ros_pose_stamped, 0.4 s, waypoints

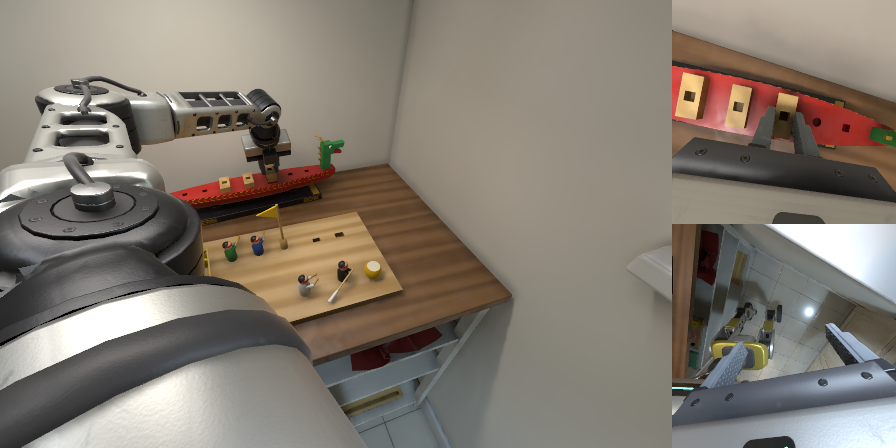R 280 -210 404, 0 0 -100, 30 -95 0, 110. L 353 695 107, 13 41 -90, 96 -29 0, 25. Base. Head 52 42. Camera 92 66 480, 46 59 -66, 78 -62 0
right_pose: {position: {x: 0.2796, y: -0.2102, z: 0.4044}, orientation: {x: 0.989, y: 0.151, z: 0.000, w: 0.001}}
right_gripper: {position: 0.1100}
left_pose: {position: {x: 0.3528, y: 0.6952, z: 0.1069}, orientation: {x: -0.784, y: -0.581, z: -0.177, w: 0.130}}
left_gripper: {position: 0.0250}
base: {forward: 0.0000, left: 0.0000, turn_left: 0.000}
head: {pan: 0.900, tilt: 0.726}

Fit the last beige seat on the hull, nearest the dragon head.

left_pose: {position: {x: 0.3526, y: 0.6953, z: 0.0965}, orientation: {x: -0.784, y: -0.581, z: -0.177, w: 0.130}}
left_gripper: {position: 0.0000}
